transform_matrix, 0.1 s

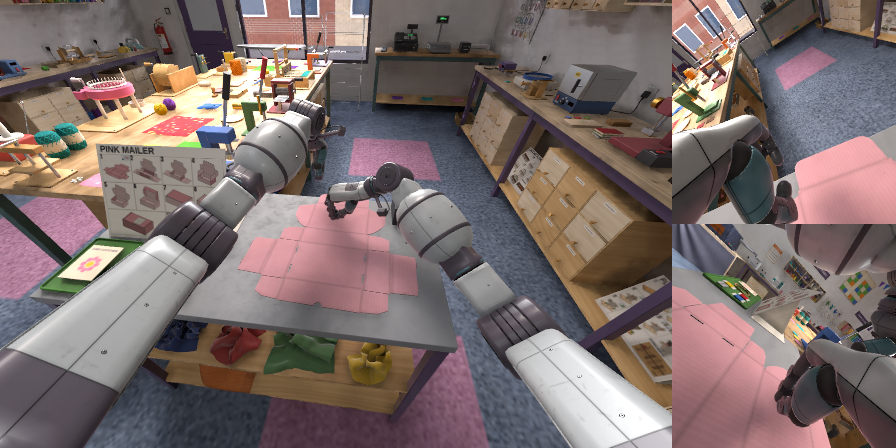R 859 0 50, 24 22 -95, 25 93 28, 0, tips 20 53 152, 30 64 154, 7 60 153. L 989 57 123, -16 -1 -99, -99 1 16, 14, tips 24 -34 133, 26 -83 135, 9 -54 93. Base. Head 0 42. Camera 199 0 603, 74 0 -67, 0 -100 0
right matrix: -0.939 0.250 0.236 0.859 0.302 0.927 0.222 0.000 -0.163 0.280 -0.946 0.050; gripper: 0.000; thumb: 0.020 0.053 0.152; index: 0.030 0.064 0.154; middle: 0.007 0.060 0.153
left matrix: -0.013 -0.987 -0.157 0.989 -1.000 0.014 -0.005 0.057 0.007 0.157 -0.988 0.123; gripper: 0.014; thumb: 0.024 -0.034 0.133; index: 0.026 -0.083 0.135; middle: 0.009 -0.054 0.093
base: 0.000 0.000 0.000
head: 0.000 0.733

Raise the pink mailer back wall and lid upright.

right matrix: -0.937 0.251 0.241 0.859 0.305 0.927 0.220 -0.001 -0.168 0.280 -0.945 0.051; gripper: 0.001; thumb: 0.025 0.081 0.139; index: 0.029 0.042 0.144; middle: 0.007 0.053 0.149
left matrix: -0.004 -0.990 -0.140 1.012 -1.000 0.005 -0.006 0.038 0.007 0.140 -0.990 0.116
head: -0.001 0.733
